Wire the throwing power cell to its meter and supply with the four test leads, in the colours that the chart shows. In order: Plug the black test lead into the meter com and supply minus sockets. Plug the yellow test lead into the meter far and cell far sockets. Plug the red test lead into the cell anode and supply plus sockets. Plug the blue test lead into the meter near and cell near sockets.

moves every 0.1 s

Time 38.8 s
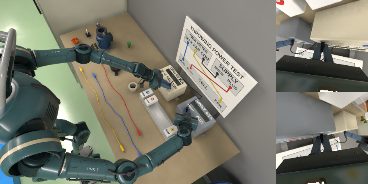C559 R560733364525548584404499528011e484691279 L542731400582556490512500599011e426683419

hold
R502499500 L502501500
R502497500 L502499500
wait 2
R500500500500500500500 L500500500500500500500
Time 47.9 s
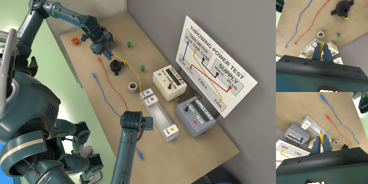C559 R501692325515594532401513506011e474652235 L463691419535594494547488587011e379644459

R526493505518507502500 L553491482490493485500
R525494505518508502500 L552492484489494485500
R525494506518508501500e492503491 L553493486489494485500e523506492
R526497507517507501500 L554494489489493486500
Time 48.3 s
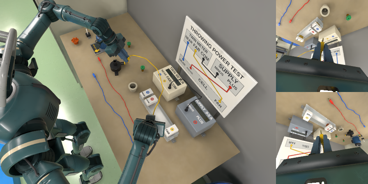C559 R512689328517583554402507520011e470654231 L486687412554582484537494593011e390646456

R527498508518507502500 L554495491489493486500
R528502509514506502500 L554499494492495488500
R529506510508503500500 L555501497496497493500
R529513511 L554508500e538508474
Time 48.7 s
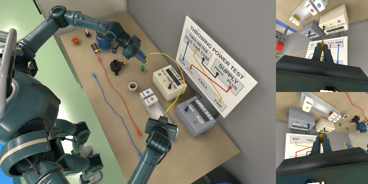C559 R524690332520571568404500528011e471656232 L509685409567571479529501596011e403651449

R528521511 L551516503e536509471
R525531511 L545527505501500499500
R522540510 L536538507
R518547508e510512515 L527547506
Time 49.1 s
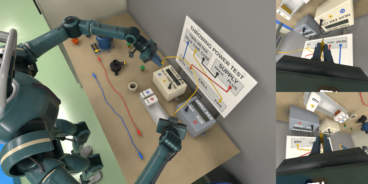C559 R535703337519571568404500528011e478660240 L529695410568570479529501596011e418658437

R513552506e510514516 L519552506
R509549504 L512550504
R505544502 L506545503
R502535501 L502537502
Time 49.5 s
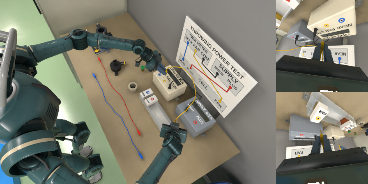C559 R540724339519571568404499528011e481667246 L535715412568570479529501596011e423670429

R501525501 L500527501
R500515500 L500517501
R500506500 L500508501
hold
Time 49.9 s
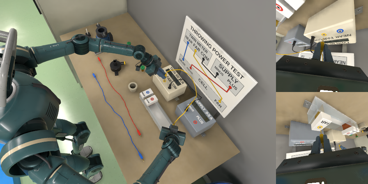C559 R540731339520571568404500528011e481670247 L535723412568570479529500596011e424674427

hold
hold
R500502500 L500502500
R500503499 L500504500
R500504499 L500506500499500500500
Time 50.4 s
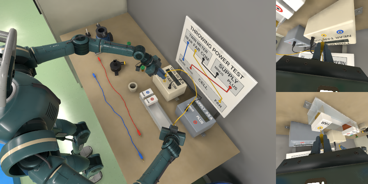C559 R540732339520571568404500528011e481671247 L535724412568570479529500596011e424675427

R500504499 L500506500
R500505500 L500506500
R500506500 L500505500
R500506500 L500505500
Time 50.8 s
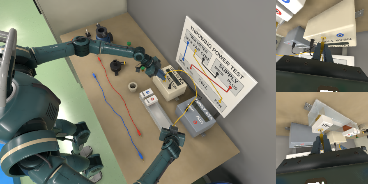C559 R540734339520571568404500528011e481672248 L535727412568570479529501596011e424676426

R500505500 L500505500
R500505500 L500507500
R500507500499500500500 L499508499
R500508500 L499509499
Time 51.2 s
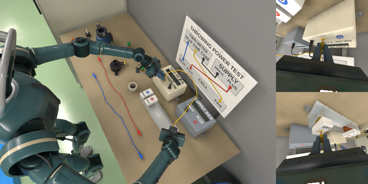C559 R540735339520570568404500528011e481673248 L536728412569569479529500596011e424678425

R500510500 L499510499
R500510500 L499510499
R500510500 L499510499
R500512499 L499512499
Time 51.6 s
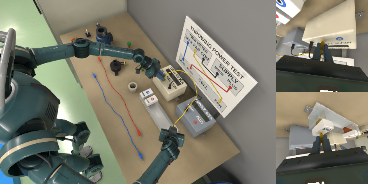C559 R540737339520570568404500528011e481674248 L535729412570569479529500596011e424679425

R500514499 L499514499500500502500
R500516499 L499516499
R500518499 L499518500
R499517499 L499516500
